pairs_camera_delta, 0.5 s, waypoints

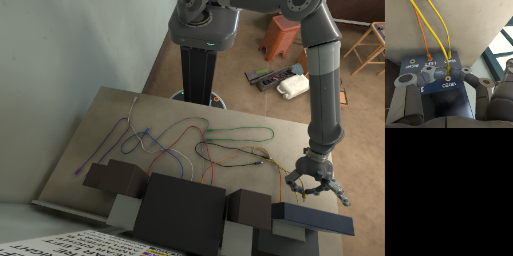R 445 255 705, 5 88 47, 95 10 -28, 4, tips 0 -17 158, 30 125 156, 0 10 161, -30 124 157. Base. Camera 863, 0 -43 -90

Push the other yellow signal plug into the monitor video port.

position x=-6 y=+29 z=-15 rotation rx=-0.4 ry=-0.1 rz=-0.4 grip=-4 thumb thumb_x=+0 thumb_y=+8 thumb_z=-5 index index_x=+0 index_y=+0 index_z=+0 middle middle_x=+0 middle_y=-12 middle_z=-8 ring ring_x=+0 ring_y=+0 ring_z=+0
